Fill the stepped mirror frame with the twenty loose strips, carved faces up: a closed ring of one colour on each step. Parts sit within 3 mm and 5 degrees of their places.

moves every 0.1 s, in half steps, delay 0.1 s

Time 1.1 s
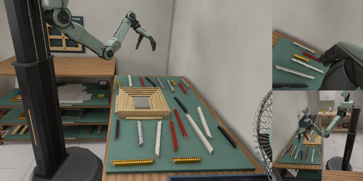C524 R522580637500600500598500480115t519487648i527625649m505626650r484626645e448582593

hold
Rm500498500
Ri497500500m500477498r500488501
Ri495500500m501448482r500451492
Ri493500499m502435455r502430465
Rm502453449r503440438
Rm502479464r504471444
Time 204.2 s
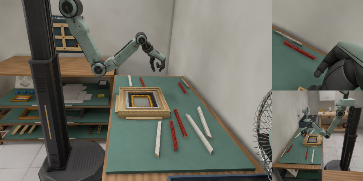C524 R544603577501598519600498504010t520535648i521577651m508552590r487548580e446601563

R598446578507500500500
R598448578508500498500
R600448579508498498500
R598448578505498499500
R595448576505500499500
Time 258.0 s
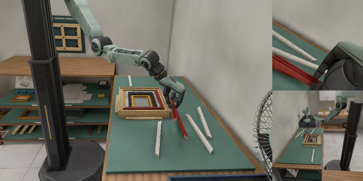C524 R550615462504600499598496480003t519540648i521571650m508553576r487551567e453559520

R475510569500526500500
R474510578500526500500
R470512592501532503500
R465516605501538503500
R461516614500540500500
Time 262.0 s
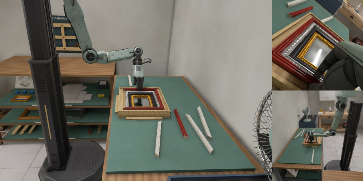C524 R512639569500600500505500400004t520540648i521571650m508554576r487552567e424583573

R501500503496500500500
R503502502
hold
hold
R499502502
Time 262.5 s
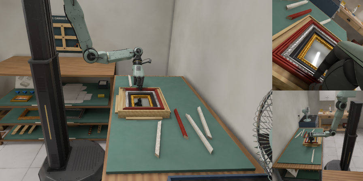C524 R512639569500600496505496400004t520540648i521571650m508554576r487552567e425583574

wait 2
Rt501513496i502486496
Rt501505499i501495499
Rt500499500i500500499
Ri500500499
Rt500498500i500500499
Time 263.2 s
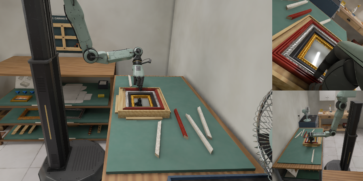C524 R512639569500600497505496400005t520540648i521574650m508554576r487552567e425583574

hold
Rt500496500i500501500
Rt500494500i499503500
hold
Rt500495501i500502500
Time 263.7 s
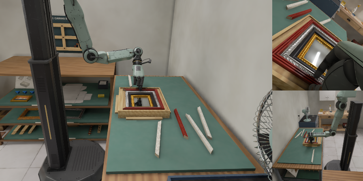C524 R512639569500600497505497400008t520538647i521576650m508554576r487552567e425583574

Rt500494501
R500498500i500499500
R501496503t500494501
R501490503
R501482503t500494502
R500484500
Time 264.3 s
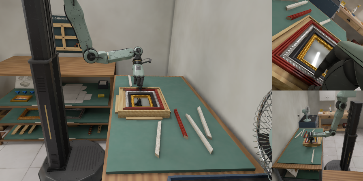C524 R512637569500600496505496400013t520534648i521577650m508554576r487552567e425583574

R500488500t500501500
Rt500503499i500501500m500501504r500498505
Rm500498508r500497508
R500500500i500501500m500496507r500497508
Rm499499507r500499506
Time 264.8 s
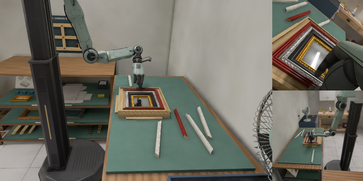C524 R512635569500600496505496400013t520534648i521578650m509553581r487549573e425583574

Rm499502504r500500504
R500498500m500502504r500500503
R500494500r500500502
R500488500m500500502
R500484500m500499502
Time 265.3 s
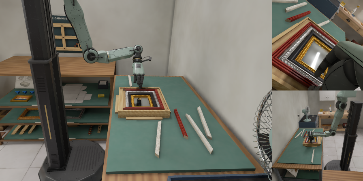C524 R512634569500600496505496400012t520534648i521578650m508553588r487548579e425583574

R500480500
R500478500
R500482500
R500486500
hold
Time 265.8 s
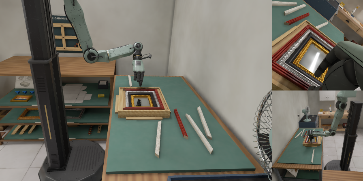C524 R512629569500600497505497400012t520534648i521578650m508552589r487548579e425583574

hold
hold
B498500500
B490500500
B477500500
B465500500
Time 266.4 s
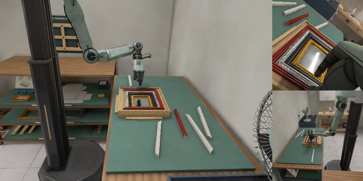C524 R511629569500600496505496400012t520534648i521578650m508552589r487548579e424582574

R489494498498500499500 B456500500
B450500499
B447500499
B446500499
B449500500
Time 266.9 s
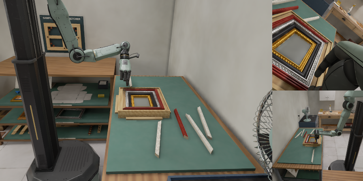C524 R486628566500600496505496400012t520534648i521578650m508552589r487548579e400582571

B455500500
B463500500
R504502500 B473500499
B486500499
B497500499
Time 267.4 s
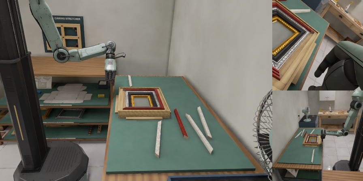C524 R463628564501600496505496400012t520534648i521578650m508552589r487548579e377582569

B501500495
B501500489
B500500483
B500500479
B500500474
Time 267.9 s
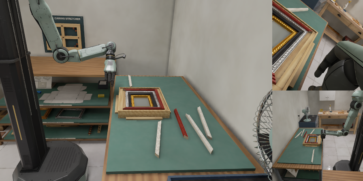C524 R463628559500600496501496400012t520534648i521578650m508552589r487548579e377582567

R501500498 B500500468
B500500463
B500500459
B500500455
R498500499 B500500450
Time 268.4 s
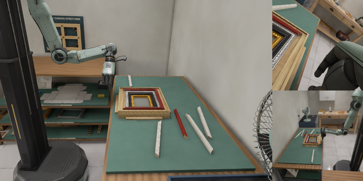C524 R462628543499600496489496401012t520534648i521578650m508552589r487548579e377582562

B500500446
B500500443
B500500441
B500500438
R498498499 B500500436
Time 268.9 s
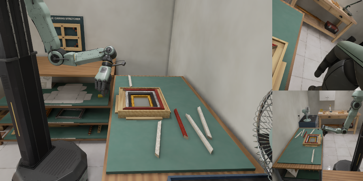C524 R456629516498600496469496405012t520534648i521578650m508552589r487548579e377582552

B500500434
B500500432
B500500431
B500500431
B500500431
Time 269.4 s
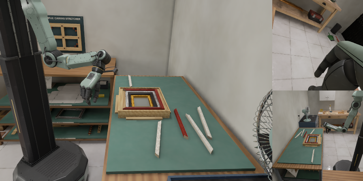C524 R441628486497600497446496416012t520534648i521578650m508552589r487548579e374582541

B500500431
B500500432
B500500433
B500500435
R500500500 B500500437
